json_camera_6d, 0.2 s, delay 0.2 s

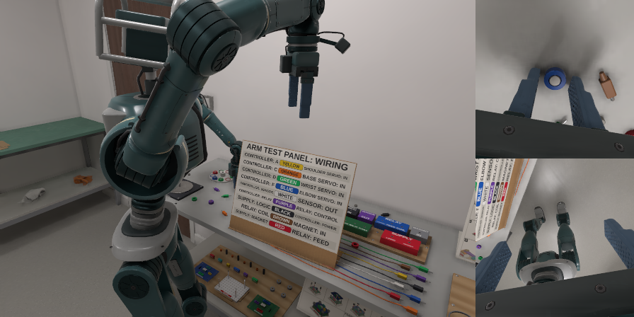R 140 -120 687, 0 93 37, 4 37 -93, 110. L 3 146 1471, 1 93 37, 53 31 -79, 35. Base. Camera 701, 0 -93 -37
{"right": {"position": [0.140, -0.120, 0.687], "rotation": [0.999, -0.018, 0.032, 0.036, 0.371, -0.928], "gripper": 0.110}, "left": {"position": [0.003, 0.146, 1.471], "rotation": [0.847, -0.209, 0.488, 0.531, 0.311, -0.788], "gripper": 0.035}, "base": [0.000, 0.000, 0.000]}

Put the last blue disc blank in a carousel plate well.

{"right": {"position": [0.140, -0.120, 0.687], "rotation": [0.999, -0.017, 0.032, 0.036, 0.371, -0.928], "gripper": 0.110}, "left": {"position": [0.003, 0.147, 1.472], "rotation": [0.848, -0.209, 0.487, 0.530, 0.311, -0.789], "gripper": 0.000}, "base": [0.000, 0.000, 0.000]}
